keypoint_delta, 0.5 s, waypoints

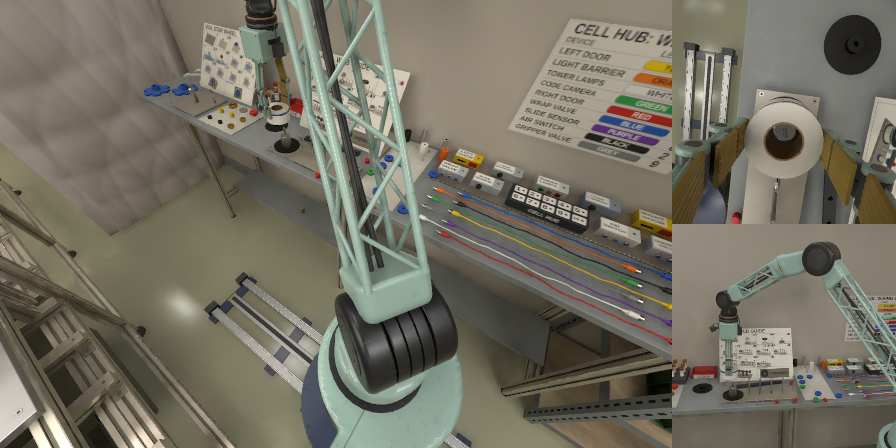R -217 440 916, -1 100 1, 58 0 82, 84. Base. Camera 612, 0 77 63, 100 0 0

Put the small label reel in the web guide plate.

R513520497509499506499500488 B500500500
